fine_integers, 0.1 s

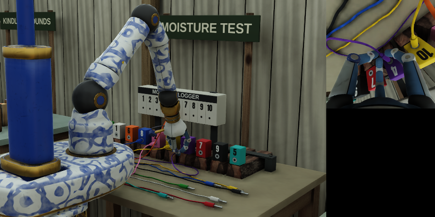R 542 25 854, 38 8 -92, 84 38 38, 14, tips 0 -14 145, 17 10 147, -10 2 143. Base. Camera -926 -1126 1364, 75 63 -18, 65 -76 1
54212,2472,85406,15557,23675,4022,1364,0,-1419,14543,1707,971,14665,-1044,199,14322,0,0,0

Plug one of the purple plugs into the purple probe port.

53827,2555,85373,15365,22204,5526,1564,0,-1619,14543,1679,946,14720,-1244,399,14422,-19,1,0
